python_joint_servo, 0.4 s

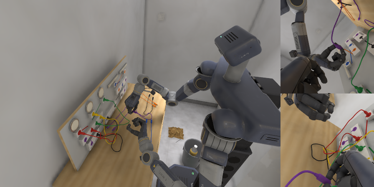R joints 25 40 -36 96 50 -96 -36, 496 -100 163, 6 -4 -100, 42 91 -1, 1, tips 17 35 106, 19 56 108, 6 45 63, -10 42 56, -22 41 51. L joints 78 48 -116 108 -4 22 -51, 474 46 229, 92 -35 20, 36 93 0, 11, tips 18 -29 107, 18 -66 108, 6 -44 74, -10 -40 66, -22 -39 60. Torso joints 637. Base. Camera 302 626 878, 16 -79 -59, -98 -21 2
right.servo_j([0.432, 0.698, -0.623, 1.680, 0.871, -1.679, -0.636])
right.gripper.move(0.001)
right.move_thumb(0.017, 0.035, 0.106)
right.move_index(0.019, 0.056, 0.108)
right.move_middle(0.006, 0.045, 0.063)
right.move_ring(-0.010, 0.042, 0.056)
right.move_little(-0.022, 0.041, 0.051)
left.servo_j([1.367, 0.838, -2.033, 1.878, -0.064, 0.391, -0.886])
left.gripper.move(0.011)
left.move_thumb(0.018, -0.029, 0.107)
left.move_index(0.018, -0.066, 0.108)
left.move_middle(0.006, -0.044, 0.074)
left.move_ring(-0.010, -0.040, 0.066)
left.move_little(-0.022, -0.039, 0.060)
torso.move(0.637)
base.move(0.000, 0.000, 0.000)

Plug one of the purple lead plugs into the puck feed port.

right.servo_j([0.219, 0.827, -0.642, 1.581, 0.872, -1.628, -0.479])
right.gripper.move(0.000)
right.move_thumb(0.019, 0.045, 0.101)
right.move_index(0.021, 0.047, 0.103)
right.move_ring(-0.011, 0.042, 0.057)
right.move_little(-0.021, 0.041, 0.052)
left.servo_j([1.291, 0.753, -2.024, 1.860, -0.096, 0.310, -0.923])
left.gripper.move(0.012)
left.move_index(0.018, -0.065, 0.108)
left.move_little(-0.021, -0.039, 0.060)
